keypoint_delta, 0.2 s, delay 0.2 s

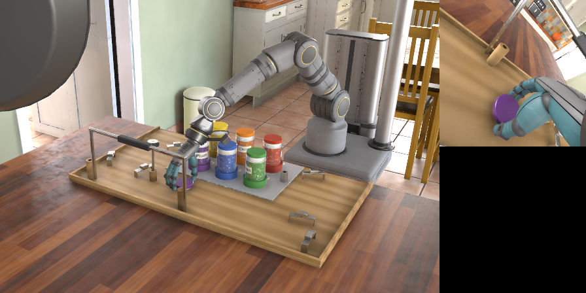R -89 679 1232, 1 100 0, -77 1 -63, 56, tips 13 7 105, 20 76 106, 5 74 105. Base. Camera 705, 1 42 91, 100 -2 0

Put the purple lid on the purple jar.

R500500500493500494507500506t500500500i500498500m500497500 B500500500
